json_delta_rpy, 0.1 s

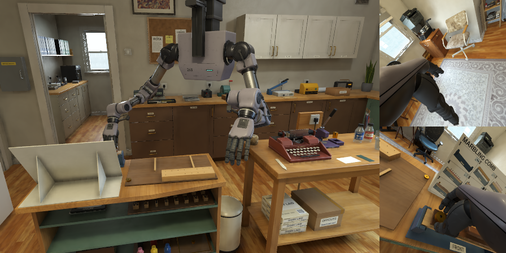R 378 -409 968, -1 -1 -100, 87 50 -1, 32, tips 15 23 124, 23 70 125, 5 70 125, -11 40 66, -27 38 59. L 488 350 1125, 0 0 -100, -100 0 0, 96, tips 15 12 123, 26 -105 124, 5 -106 125, -16 -106 122, -40 -102 103. Base. Camera 1244 581 1478, -83 -47 -30, -49 87 -1

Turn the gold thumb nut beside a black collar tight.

{"right": {"position": {"x": -0.2, "y": -0.2, "z": 0.4}, "rotation": {"roll": 0.0, "pitch": -0.2, "yaw": 11.0}}}
